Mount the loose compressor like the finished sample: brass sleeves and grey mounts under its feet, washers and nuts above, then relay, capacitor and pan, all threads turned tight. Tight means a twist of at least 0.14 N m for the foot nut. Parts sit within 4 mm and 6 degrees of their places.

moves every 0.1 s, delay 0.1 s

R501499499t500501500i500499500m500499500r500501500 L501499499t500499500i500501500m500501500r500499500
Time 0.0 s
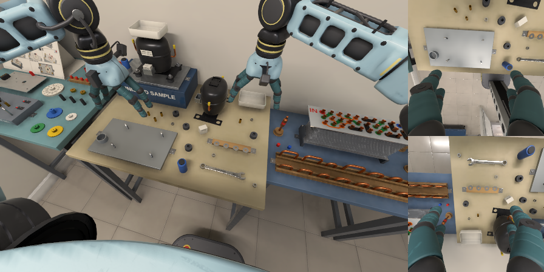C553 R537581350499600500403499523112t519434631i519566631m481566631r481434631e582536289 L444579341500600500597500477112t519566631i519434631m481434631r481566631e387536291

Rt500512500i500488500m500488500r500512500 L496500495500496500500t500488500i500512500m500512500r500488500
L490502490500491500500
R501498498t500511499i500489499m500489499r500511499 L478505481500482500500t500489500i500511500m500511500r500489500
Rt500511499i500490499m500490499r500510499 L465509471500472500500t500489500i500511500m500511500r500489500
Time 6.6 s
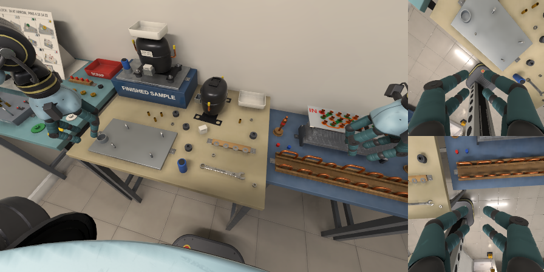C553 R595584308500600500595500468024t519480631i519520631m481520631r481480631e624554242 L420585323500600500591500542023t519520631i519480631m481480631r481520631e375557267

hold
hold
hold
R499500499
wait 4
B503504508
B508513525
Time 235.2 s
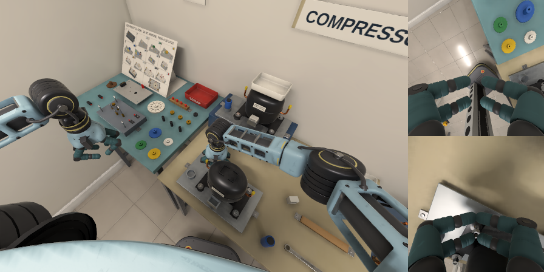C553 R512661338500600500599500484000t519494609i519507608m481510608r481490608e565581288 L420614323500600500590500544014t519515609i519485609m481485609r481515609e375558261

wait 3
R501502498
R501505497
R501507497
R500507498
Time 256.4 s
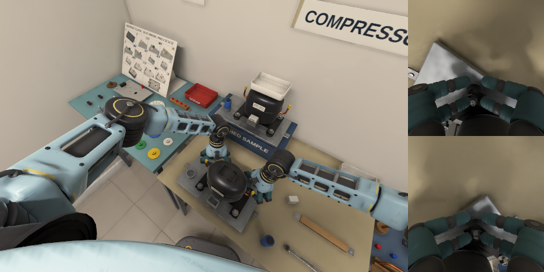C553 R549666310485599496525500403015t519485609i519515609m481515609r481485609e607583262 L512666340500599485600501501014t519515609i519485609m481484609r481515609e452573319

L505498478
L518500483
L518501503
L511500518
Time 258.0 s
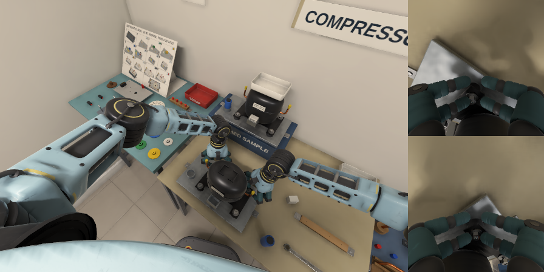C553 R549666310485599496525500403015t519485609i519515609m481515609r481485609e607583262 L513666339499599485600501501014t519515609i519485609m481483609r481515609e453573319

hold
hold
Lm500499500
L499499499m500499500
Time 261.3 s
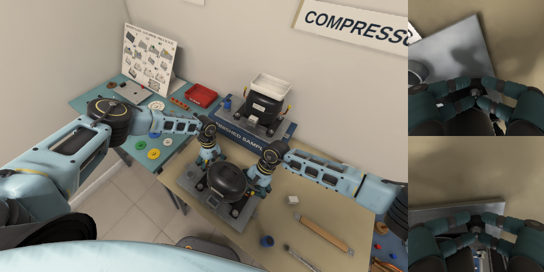C553 R546666311479596479572500430015t519485609i519515609m481510610r481491609e601583268 L509666336515596475585501552014t519515609i519485609m481490610r481509610e443574319

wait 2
R500505499500502500500 L499505500500502500500
R500509498500505500500 L499510501500505500500
R501511498500513500500 L501512501500514500500
R502512497500521500500 L502513502500524500500
R502512496500527500500 L503512502501532500500
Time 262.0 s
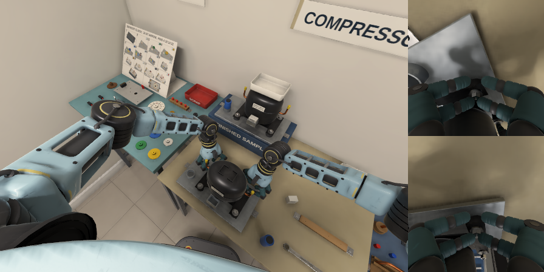C552 R546667312477595481566501425015t519485609i519515609m481511608r481491608e602584269 L510667337513595473589500545014t519515609i519485609m481490608r481510608e445575320

R502511496500530499500 L503512502501535500500
R502511495499531499500 L504511502501536500500
R501510495499532499500 L504511502500537501500
R501510495499532499500 L504511501501537501500
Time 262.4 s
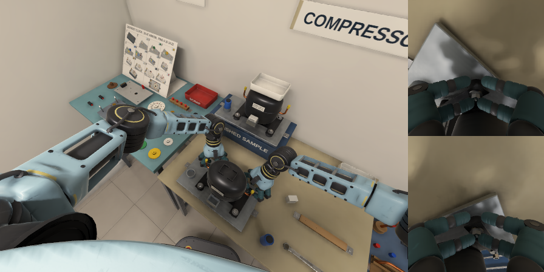C552 R547668311472595489540501408015t519485609i519515609m481511607r481491606e605584265 L511667338503595470600500509014t519515609i519485609m481490606r481510606e453577319

R501510495499532499500 L504510501501537500500
R500510495499532499500 L504510501501537500500
R500510495499530499500 L504510500500536500500
R500510496499522499500 L503510500501527500500
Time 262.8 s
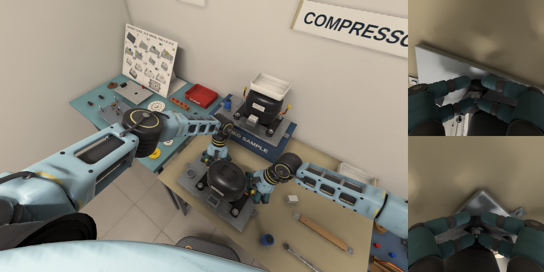C552 R547668310470595499507501400015t519485609i519515609m481511607r481490607e609585260 L512667338491595471595500470014t519515609i519485609m481490606r481510606e462578317

hold
hold
hold
hold
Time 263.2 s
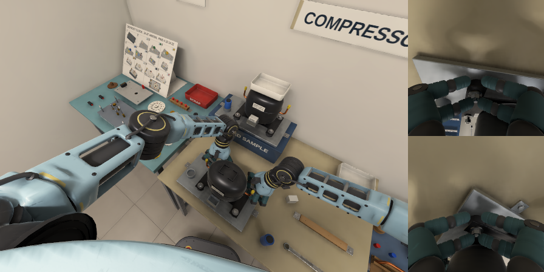C552 R547668310470595504492501400015t519485609i519515609m481511607r481490607e610585257 L513667338486595474589500454014t519515609i519485609m481489606r481510606e466578315

hold
R501506499m500492497r500508497 L500507501m500510495r500491496
R501503499m500497499r500503499 L500503501m500503499r500497499
R501500499m500501500r500499500 L500500501m500499500r500501500
R501497499 L500498501
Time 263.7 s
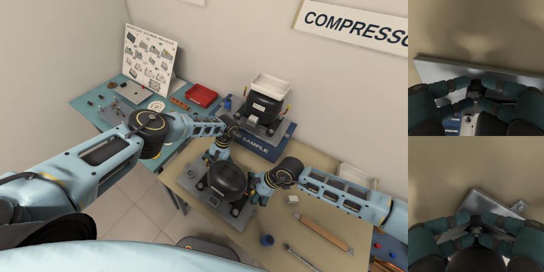C552 R547667309470595503492501400015t519485609i519515609m481511607r481490607e610585256 L513667337486595474589500454014t519515609i519485609m481489606r481510606e465577315

L500497501
hold
R499497498 L499497498m500499501r500502501
Rr500499500 Lm500498502r500503502
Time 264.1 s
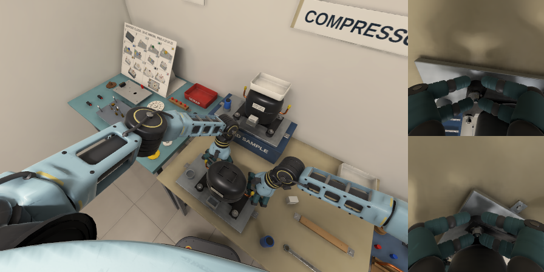C553 R546666308470595503492500400015t519485609i519515609m481512607r481489607e610584254 L512667336486596474588501453014t519515609i519485609m481489606r481511606e463576314

Rm500502501r500497501 L498498498m500497502r500503502
R499499499m500502502r500497502
R499497499m500502502r500497502 L499497499m500498501r500502501
R499495499 L499495499
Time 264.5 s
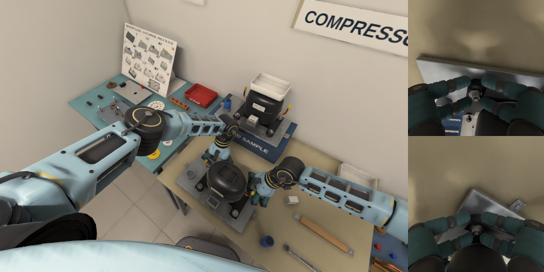C553 R547666308470595503492500400015t519485609i519515609m481514608r481487608e610584254 L512666336486596474588500453014t519515609i519485609m481486608r481514608e463576315

R499493499m500501501 L499493499m500499501r500501501
R499493499 L499492499
hold
R499497500
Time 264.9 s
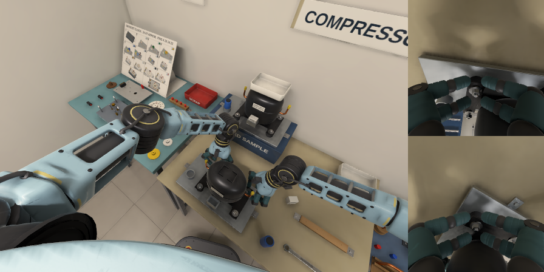C553 R547664308471596503492500400015t519485609i519515609m481514609r481485609e611583254 L512664336486596474588500453014t519515609i519485609m481485609r481515609e462575315

hold
hold
hold
R502495492500503500500 L494494499500494500500
R503491483500508499500 L488490500501486500500
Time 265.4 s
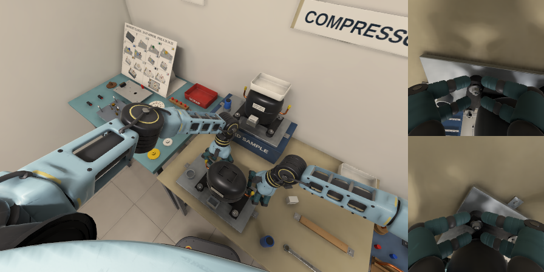C553 R547664308470596503492500400015t519485609i519515609m481515609r481485609e611583254 L512664336486596474588500453014t519515609i519485609m481485609r481515609e462574315

R500490468499523497500 L474491501502469499500
R494493455498539495500 L462494501504452499500
R484495448497553494500 L457497499505440499500
R475495449496562494500 L458498495505433500500e431485504
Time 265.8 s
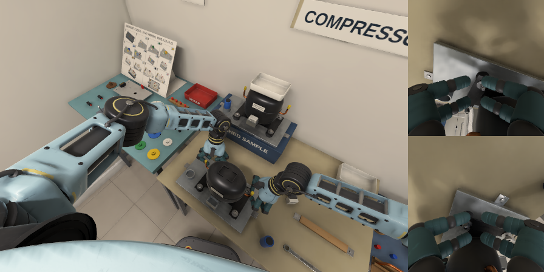C553 R547661302473596506478500402015t519485609i519515609m481515609r481485609e614582248 L508662337491596474596501471014t519515609i519485609m481485609r481515609e450571319

R462492458495566494500e480533497 L463498491504431501500e438484499
R452491470494564495500 L468498487504430501500e445485495
R456496482496551497500 L474497477503431502500e453484493
R466504491497536498500 L480495465503433503500
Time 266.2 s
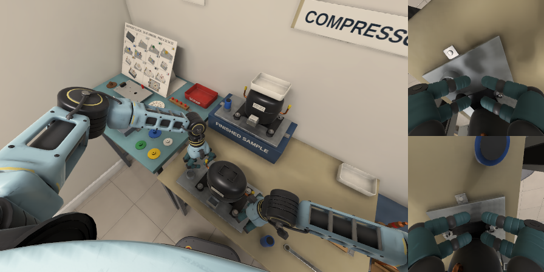C553 R538659286489598515418500442015t519485609i519515609m481515609r481485609e610590245 L495661336510598482587500550014t519515609i519485609m481485609r481515609e429566320

R481506495498520499500 L490491449502437503500
R491505497 L500490439501443503500
R497502498 L505496445500456502500
L505505460500470501500
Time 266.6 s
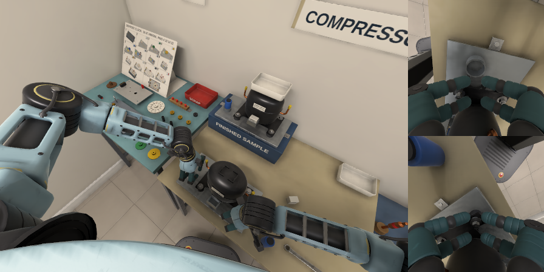C553 R530660284496599514404500471015t519485609i519515609m481515609r481485609e602598247 L490659323515599495534499594014t519515609i519485609m481485609r481515609e419562318

L503507477499483501500
hold
L500502495
L500501498500499500500
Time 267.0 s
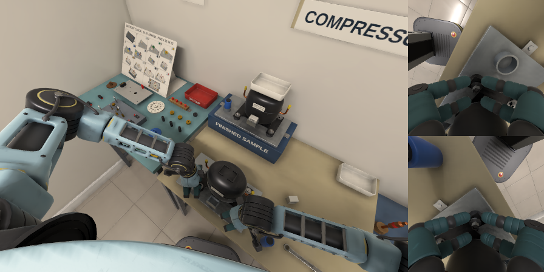C553 R529661284495599514404500471015t519485609i519515609m481515609r481485609e602599248 L491660313515599499509500600014t519515609i519485609m481485609r481515609e418565317

hold
hold
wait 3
R503505494 L495506501
R505511490 L491511503
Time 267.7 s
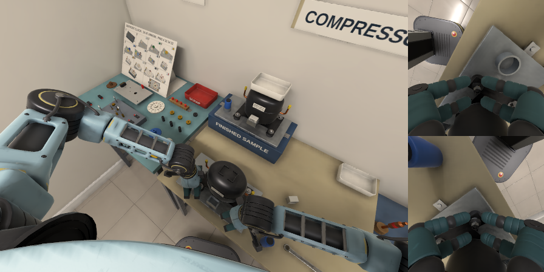C553 R529661284495599514404500471015t519485609i519515609m481515609r481485609e602599247 L491661313515599499508500600014t519515609i519485609m481485609r481515609e418566317

R505513490 L491514503
R504512494 L494512500
R507507498 L496508494
R511504502 L498504489
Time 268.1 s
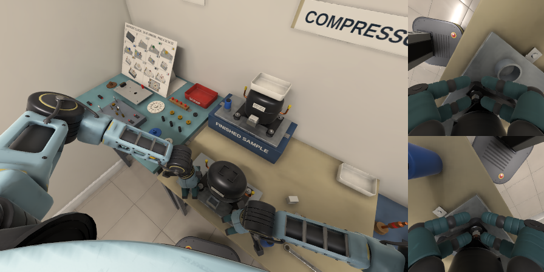C553 R531664282495599514404500471015t519485609i519515609m481515609r481485609e603599245 L489664314515599499508500600014t519515609i519485609m481485609r481515609e418567316

R508501512 L509501488
R499500520 L519500492e518503506
R486500518 L521500506
R478500509 L515502518r500497500
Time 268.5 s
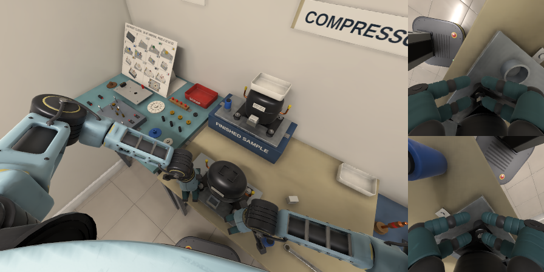C553 R533665283495599514404499471015t519485609i519515609m481516609r481485609e604598245 L489665312514599499507500600014t519515609i519485609m481485609r481517610e419568317

R484502490m500498500 L498502520r500496500
R495500477 L483499512r500498500
R510499480 L479498494r500499500
R519500492 L483501482m500506498r500501500
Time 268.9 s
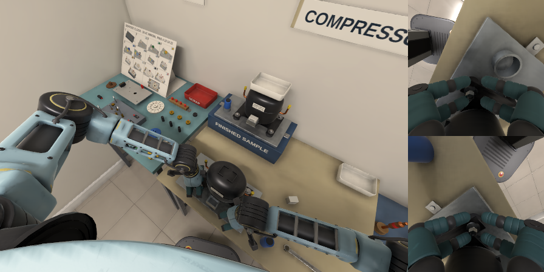C553 R527665284495599514404500471015t519485609i519515609m481515609r481484609e599601247 L492665315515599498508501600014t519515609i519485609m481480611r481514609e420568317

R515500512e511490502 L502501480m500506497r500501500
R505500523e500495512 L517501488m500502499
R490500517 L521500504
R481500506 L515500516
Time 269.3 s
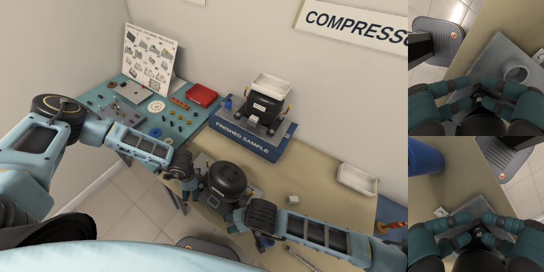C553 R532665284495599514404500471015t519485609i519515609m481517610r481485609e604598246 L491665312515599499507500600014t519515609i519485609m481485609r481518610e420568317

R484501488 L499500518r500496499e501494502
R494500477 L483499511r500498500
R510499481 L478499495
R520501492 L483501482
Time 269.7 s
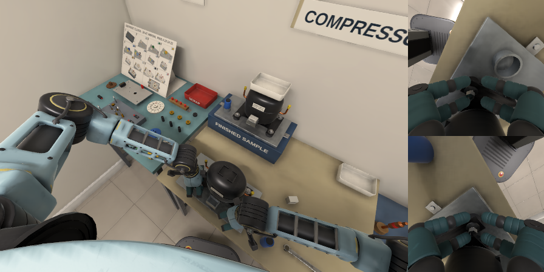C553 R527665285495599514404500471015t519485609i519515609m481515609r481484609e599600247 L493665315515599498508500600014t519515609i519485609m481483610r481515609e420568317

R516501511 L501501481m500504499
R505500522 L517501488m500502500
R489499517 L521500504
R481501507 L516500516m500499500r500498499
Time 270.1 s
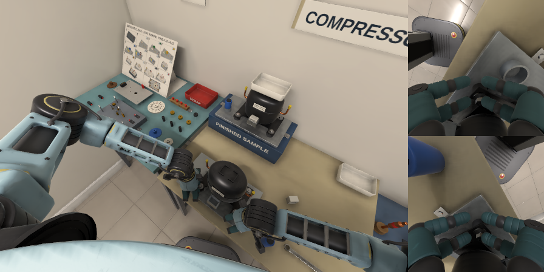C553 R532665284495599514404499471015t519485609i519515609m481516609r481485609e604598246 L491666312515599499507500600014t519515609i519485609m481485609r481517610e420569317

R484502488 L499501518m500499500r500497499e501495502
R495500477 L483499511
R510499481 L478499494
R520500492e518487491 L483501482m500504498
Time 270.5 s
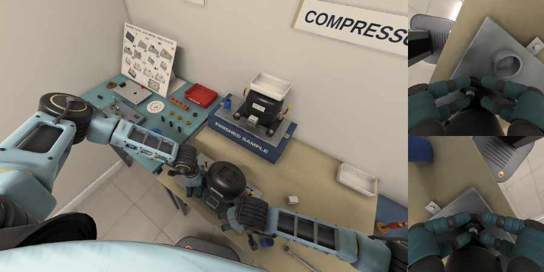C553 R527665284495599514404500471015t519485609i519515609m481515609r481483610e599601247 L492665315515599498508500600014t519515609i519485609m481481610r481515609e420568317

R515500511e511489502 L501501481m500505498
R505500522 L517501488m500502499
R489500517 L521500504m500501500
R481501506 L515500516r500498500
